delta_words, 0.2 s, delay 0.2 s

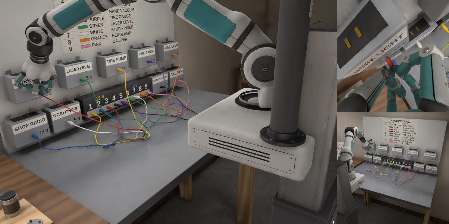R -496 286 1003, -37 87 34, 65 50 -58, 15, tips 0 28 99, 25 -8 108, 8 4 141, -9 5 143, -25 -8 109. Base. Camera 526, -2 36 93, 100 5 0

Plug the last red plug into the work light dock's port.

R left 6 up 4 away 6 tipaway 0 close 14t500500500i500500500m491496495r509496495l500500501 B500500500
